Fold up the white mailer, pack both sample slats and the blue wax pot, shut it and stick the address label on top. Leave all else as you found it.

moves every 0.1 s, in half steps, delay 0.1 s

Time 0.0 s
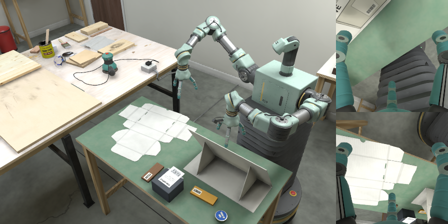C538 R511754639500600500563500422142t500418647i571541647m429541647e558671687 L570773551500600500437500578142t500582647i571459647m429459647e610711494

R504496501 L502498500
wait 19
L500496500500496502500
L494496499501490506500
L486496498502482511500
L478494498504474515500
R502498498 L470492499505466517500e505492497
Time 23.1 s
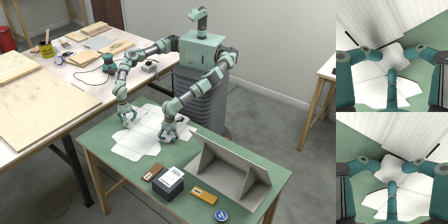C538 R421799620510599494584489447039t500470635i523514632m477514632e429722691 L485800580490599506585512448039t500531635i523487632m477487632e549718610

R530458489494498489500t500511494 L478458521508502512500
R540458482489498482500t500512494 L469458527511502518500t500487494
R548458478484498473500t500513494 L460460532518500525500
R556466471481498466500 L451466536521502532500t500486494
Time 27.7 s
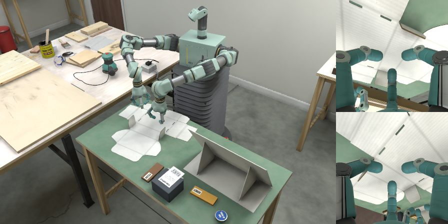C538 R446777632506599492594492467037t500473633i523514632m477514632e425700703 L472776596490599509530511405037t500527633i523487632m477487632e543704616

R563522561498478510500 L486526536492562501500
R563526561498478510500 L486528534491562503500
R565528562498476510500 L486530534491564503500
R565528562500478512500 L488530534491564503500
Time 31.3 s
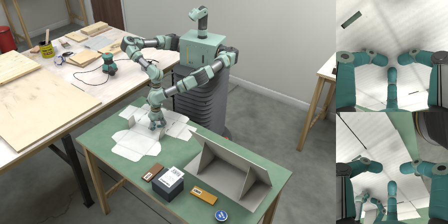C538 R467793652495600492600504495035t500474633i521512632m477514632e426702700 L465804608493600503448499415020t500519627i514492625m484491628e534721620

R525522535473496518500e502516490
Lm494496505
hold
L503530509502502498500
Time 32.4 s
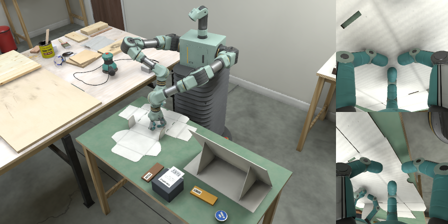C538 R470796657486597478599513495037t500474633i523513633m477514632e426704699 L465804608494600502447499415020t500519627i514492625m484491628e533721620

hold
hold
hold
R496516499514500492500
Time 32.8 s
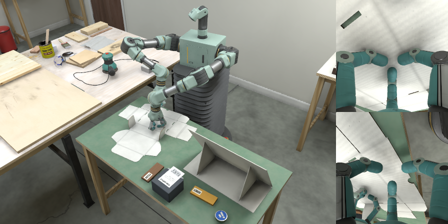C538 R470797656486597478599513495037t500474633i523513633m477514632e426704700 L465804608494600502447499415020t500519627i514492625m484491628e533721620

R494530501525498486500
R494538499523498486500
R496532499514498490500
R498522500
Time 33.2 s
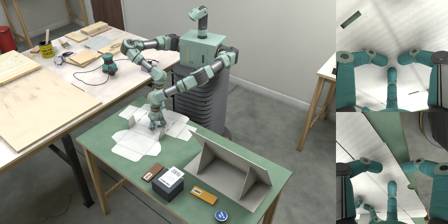C538 R469801657493599488600507497037t500474633i523513633m477514632e425707699 L465804608494600502447499415020t500519627i514492626m484491628e533721620

R498512498
L505530507
R497506495i500500501
R495506491
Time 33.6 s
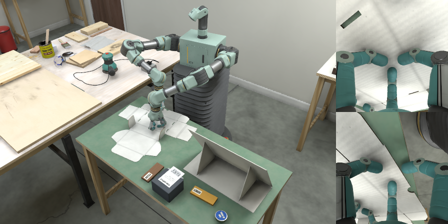C538 R469803657494599490600506498037t500474632i523513632m477514632e425709699 L465804608493600502447498415020t500519627i514492626m484491628e533721620

R492506486
R491506482i500500502m499499501
R489506482
R489504482
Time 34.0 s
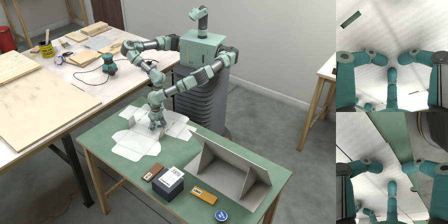C538 R468803655494599490600506498037t500474632i524514631m478513632e425709699 L465804608493600502447499415020t500519627i514492626m484491628e533721620

R489506484m499500501
R490506486i497498502
R494506489i495496502
Ri493495502
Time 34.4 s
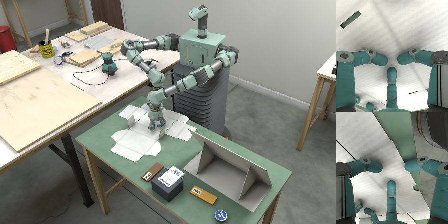C538 R467803654495599491600505498041t500474633i528517632m477513633e425709699 L465804608493600502447498415020t500519627i514492626m484491628e533721620

Ri492495502
Ri490494501
R493508491
Ri489494500
Ri488493500
R494506489
R492502488498500502500i487492499
R492500488500500502500i486492498
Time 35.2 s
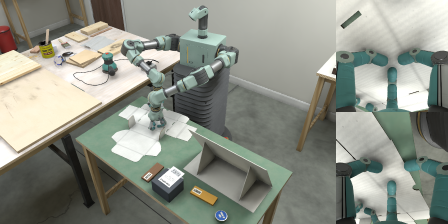C538 R468802654495599491600505498040t500473633i527516634m477513633e425709699 L465804608493600502447498415020t500520627i514492626m484491628e533721620

R492496486500500500500i485492497
R492492486500500500500i485491496
R492488486502500498500i484491495
R494488487502500498500i483491493
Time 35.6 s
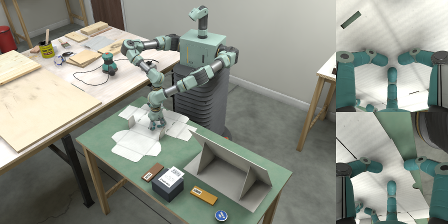C538 R467801654496600493600504498040t500473633i527515637m477513633e425708699 L465804608493600502447498415020t500520627i514492626m484491628e533721620

R496488487i483492491
Ri483492490
Ri482492489
Ri482493488
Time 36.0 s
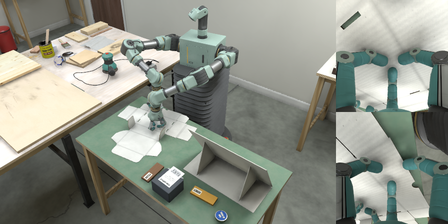C538 R467800654497600495600503498039t500474633i527513637m477513633e425708699 L465804608493600502447498415021t500520627i514492626m483492628e533721620

Ri481493487
Ri481494487
Ri481494487
Ri482495487
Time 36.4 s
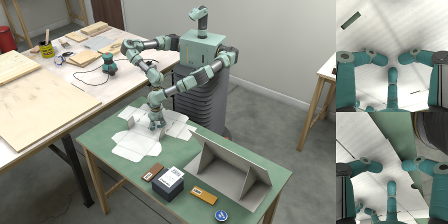C538 R467800654497600495600503498038t500474633i525512634m477513633e425708699 L465804608493600502447498415021t500520627i514492626m483492628e533721620

Ri482495487
hold
Ri481496488
hold
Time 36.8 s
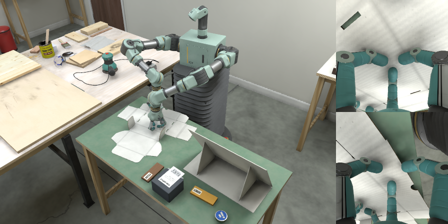C538 R467800654497600495600503498038t500474633i525512632m477513633e425708699 L465804608493600502447498415021t500520627i514492626m483492628e533721620

R497494483e505492497
R498488477498498500500i481496489
R497480471500496500500
R496472467502496498500i480496490
R498472477i499500501
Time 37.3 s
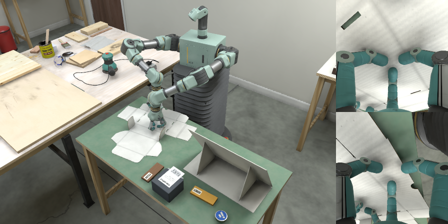C538 R466799652497600495600503500032t500474633i515511627m477513633e426706699 L465804608493600502447498415022t500521627i514492626m483492628e533721620

R495466483502498498500i512503509
R496468489i515504510
R498478502491500505500i511503506
R507496519482500511500
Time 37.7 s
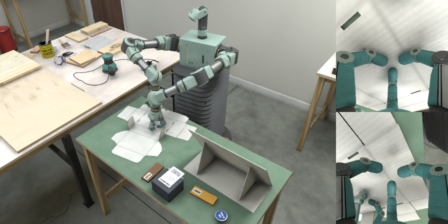C538 R466794649498600497600502501033t500474633i517511630m477513633e427703698 L465804608493600502447498415022t500521627i514492626m483491628e533721620

R516516539471500517500
R523524546468500519500
R518520536476500512500
R511510516487500506500
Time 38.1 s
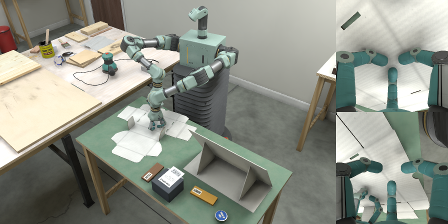C538 R467795653490598483599511500036t500473633i522513633m477513633e426702701 L465804608493600502447498415022t500521627i514492626m483492628e534721620

R504502503
hold
hold
hold
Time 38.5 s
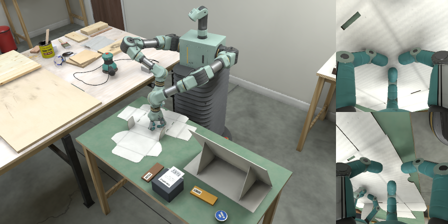C538 R468797655487597478599513499037t500473633i522513633m477513633e425703700 L465804608493600502447498415022t500521627i514492626m483492628e534721620

R488474500500498500500 L514490513504498499500
R472452495502492500500 L524452514502494500500e522450488
R459446481504478499500 L547430520499480504500
R455460464506462499500 L571420524494466509500
R454478450511450498500 L594434530494452511500t500501500m499499500
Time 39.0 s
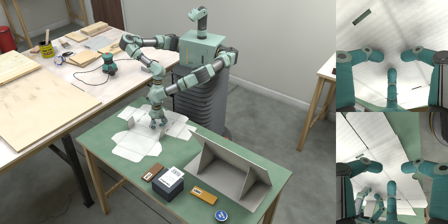C538 R464791654488597478599513504037t500474633i522513633m477513633e424699705 L467799609493600502450499413034t500525632i521488632m479488632e537714618

R452488439511442498500 L604446534492446513500t500501500i501499500m499499500
R453494433513440498500 L601456536492442513500
R457498430511440498500 L597464541492442513500
R472504424510440500500 L579476550494440513500
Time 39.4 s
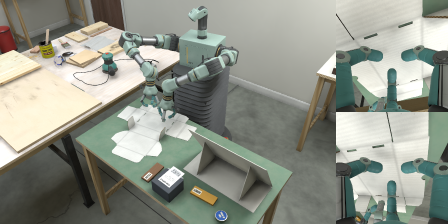C538 R456789644496598482593510535037t500474633i522513633m477513633e423698707 L483789614486599494478491403036t500526632i522487632m478487632e554698612

R488510417510442500500 L563490557494440511500
R503516413510444500500 L550502563494438511500
R507518410510446500500 L543508566492438511500
R509520410510446500500 L543510568492438513500e479510505
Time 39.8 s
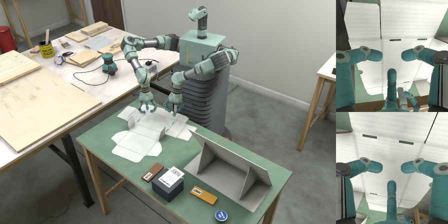C538 R453790631502599488576506564037t500474633i522513633m477513633e428702698 L495787623483597484513486402037t500526632i523486632m477487632e560690613

R509522414508448499500 L541514568490442512500e475538494
R507536432506458499500 L534532563483454515500e462568487
R506554454504472499500 L524550551477468518500e444588493
R504564478 L512564539475482518500e438596497
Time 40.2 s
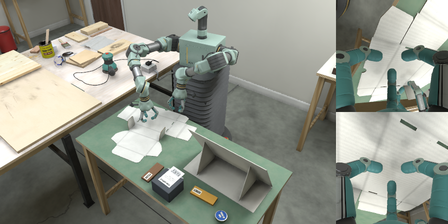C538 R454795616506600496554501584037t500474633i522513633m477513633e437710684 L502789633483595472546483413037t500526632i523486632m477487632e556693613

R501564494500494500500 L504566525479492517500e447594501
R500552500 L500554514484498511500e464580500
R501542504 L501542506489500506500e480564497
R501542504i502500503m501500500 L498526498493500503500e495542493
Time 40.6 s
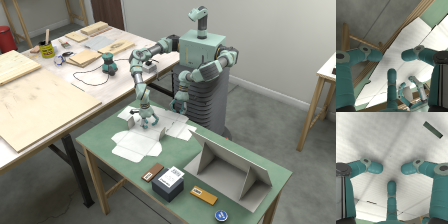C538 R454803613506600496549500587036t500475631i521513630m476513632e440717680 L503800638477588459554477419037t500526632i523486632m477487632e547708613

Ri502500504 L495514491e508530489
Ri503501504m500500501 L492506485e516520487
Rt500502501i499498502m504498499 L491500482e521516485
Rt500505499i494495500m509495497 L491494482502500498500e525510484
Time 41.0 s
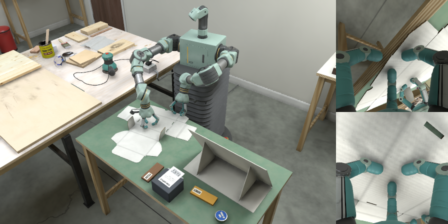C538 R454803613505600496549501587036t500475630i522514628m476514631e441718679 L503803637475587456555475420037t500526632i523486632m477487632e546715612

Rt500509498i490492497m513492494 L492486488505500497500e525510486
Rt500509498i490492497m512493494 L494482489509500495500e529502487
Rt500505501i495495501m506496498 L495478491511500494500
Rt500499504i499498504m499500503 L494476487514500492500i499501500
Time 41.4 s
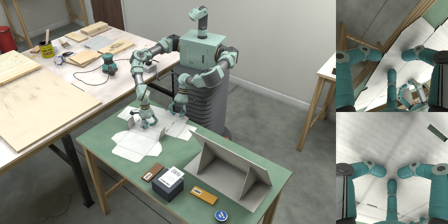C538 R453804612505600496549502587020t500481626i515510625m486509627e441718679 L501802635477588458554476420037t500526632i523486632m477487632e550716610

Rt500496505i502499505m495503505 L489474484515500492500
Rt500494506i504501506m493504505 L483470479515500492500i496503499
Ri505502506m493505504 L479466478513500496500
Rt500494506i506503507m492505505 L481472482i492504497
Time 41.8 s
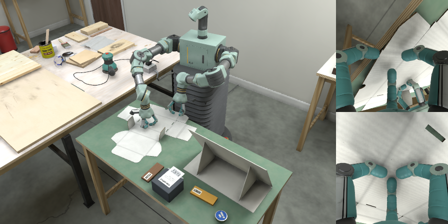C538 R453804613504600496549501587015t500482626i514508625m488506627e441718679 L500799633481592466553480418041t500527632i529484635m477487632e555714608

Rt500494506i507504507 Li490504496
Ri508504507m493505505 L491492494500500500500i487504495
Rt500493506 Li484505494
Ri508505507 Li483505493
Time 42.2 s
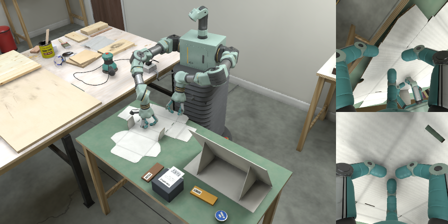C538 R453804612505600496549502587018t500481627i513508625m485508627e441719679 L499796632483594469553483417043t500527632i532485636m477487632e557713607

Ri509505507m493504505 Li482505492
Li481505492
Li480505491
Li480504491
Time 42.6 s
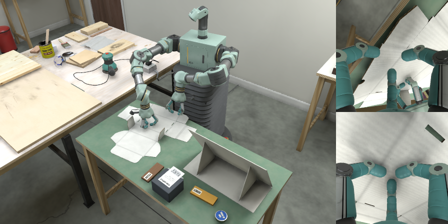C538 R453804612505600496549502587019t500481627i513507625m484508627e441719679 L499795632483594469553482417041t500527632i530486634m477487632e557713607

hold
Rm494504505 Li482502492
hold
Li483500494
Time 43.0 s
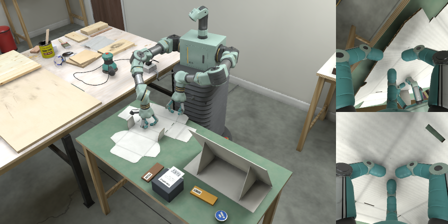C538 R453804612505600495549502587020t500480627i514507626m484508628e441719679 L499795632483594469553482417037t500527632i524489631m477487632e557713607

Li484500495
Li484499496
L488494490500502502500
L483488483500504502500i484498497
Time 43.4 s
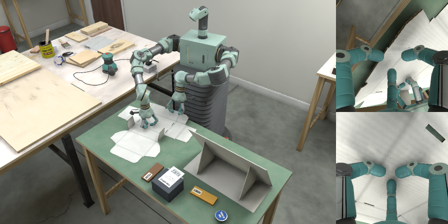C538 R453804612505600495549502587020t500480627i514507626m484508628e441719679 L500795632483594469553482417036t500527632i523489630m477487632e557713607

L478480476502502502500
L474474473501498504500i484498496
L471470467501488508500i484498496
L466468460497474516500
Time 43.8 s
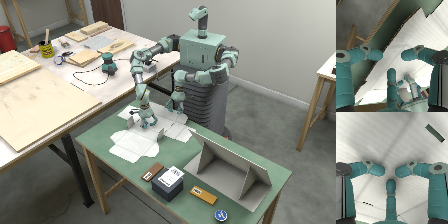C538 R453804612505600495549502587021t500479627i514507626m483508628e441719679 L498792630483594471552484416037t500527632i523488632m477487632e559711607

L462470449496460524500
L459478440493450527500i487497499e502502498
L466488439494446525500i493497499
L468494438492446523500i498499500
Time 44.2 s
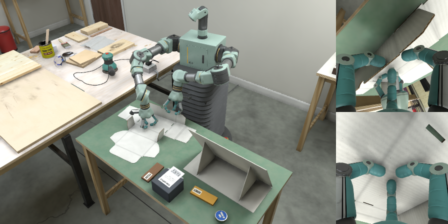C538 R453804612505600495549502587022t500479627i515507626m483509628e441719679 L493788623479592467567489427032t500527632i512486630m477487632e561711606

L470508438493454519500i500499500
L470522440493464515500i500500501
L474532449494476509500i499501499
L479536458i499502500
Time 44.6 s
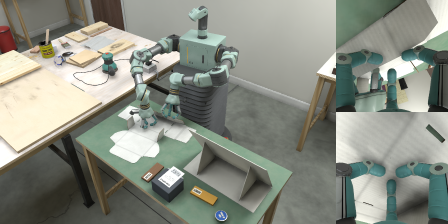C538 R453804612505600495549502587022t500479628i515507626m483509628e441718679 L487788612479588457586496449036t500527633i519484632m477487632e559713606

L489530472i497500500
L495522481t500499499i497501501
Li498501502
Li499501503
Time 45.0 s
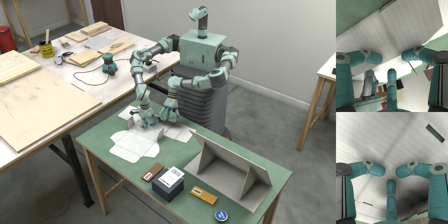C538 R453804612505600495549502587022t500479628i515507626m483509628e441718679 L485791608479587456588497452036t500526632i519484630m477487632e558717606

Li500501504
Li501501504
L503504496500498500500i502501505
L509492506502500498500i503502505
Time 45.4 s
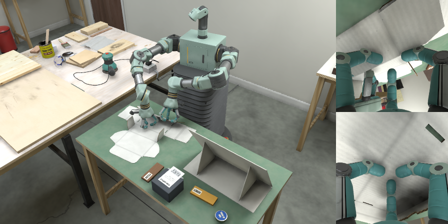C538 R453804612505600495549502587022t500478628i515507626m482508628e441719679 L485792608479587456588497452035t500526632i519485630m477487632e558718606

L518476523507508497500i503502506
L529460545512518492500i504502505
R506526511 L536448565516532487500i505502503e529454497
R507516509504502499500 L536444575519542483500i502501500e526446500
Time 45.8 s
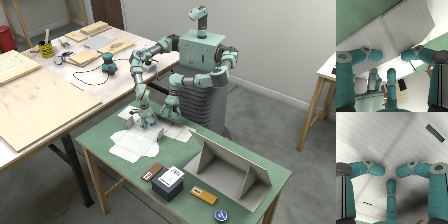C538 R453804612505600495549502587022t500479628i515508626m483509628e441718679 L488787613479590461585497447036t500526632i522487635m477487632e560715606

R507502509502504498500 L540448576522546479500t500507502i508496501m493496503e526454500
R507484509502506498500 L542456572522548477500t500510508i516489511m486492513e527466498
R508478515500506500500 L548468553518550477500t500517514i514490511m488493512e531472497
R508478522 L549484523508554479500m489494510
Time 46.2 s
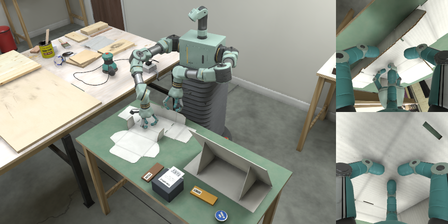C538 R454803613505600496551501586030t500476631i519510630m479511632e441717680 L495780625482596477567495426056t500534637i533481642m468482640e565707606

R507484528497502504500t500498501i503502502m498501501 L549496496499558484500t500508506
R509488530495500503500t500499500m499501500 L548502482494560485500
R507492530495500503500i501501500 L546504477492560486500
R509494532495500503500 L543504477492562486500t500501499
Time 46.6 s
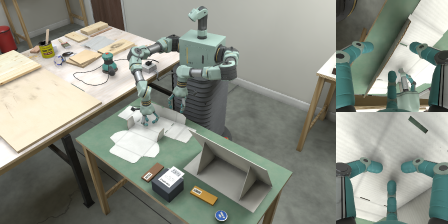C538 R455801617503600495552503585036t500474633i523513633m477513633e438713683 L503779625485597483538490408073t500544647i539477646m461477647e571703605

R507496532 L541504476490562486500t500501500
R507494532497502504500 L536504478490562486500
R507498528497502504500 L536504480491562484500
R508504526 L534504481492562485500
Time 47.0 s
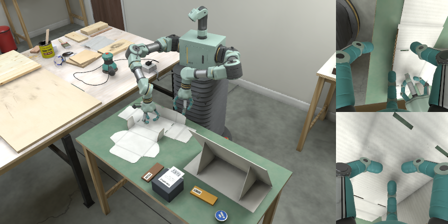C538 R456800622502600492552506585037t500474632i523513632m477513632e435710686 L510780621486598483502483401074t500545646i539477646m461477647e578701604

R508512522498500502500 L532506481492560486500
R509518518 L529508483492558486500
R508520514 L522520488493546491500e510498500
R505522509 L515538492495530493500
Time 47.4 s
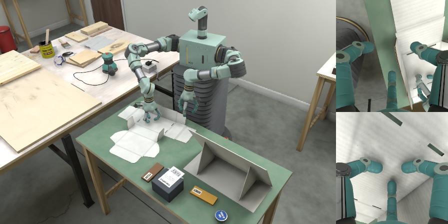C538 R457802625500600491552507585036t500474632i523513632m477513632e434710688 L515781617488598483466480408074t500545646i539477646m461477647e583699604

R503526507 L509556497497516495500
R503532505i500502503 L504568499498506498500
R501534504i500503504m500502502 L500556498
Ri500504505 L498536498
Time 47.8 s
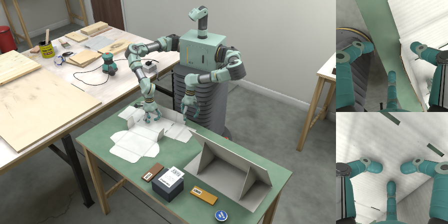C538 R457803625500600491552508585035t500474632i523511629m477512630e433711688 L517791617489598482457479412074t500545646i539477646m461477647e582702603

Ri501504506
Ri501505507m500503504
Ri501505508
Rt500500501i501506508 L500498500
R503532505i501506509m500503505
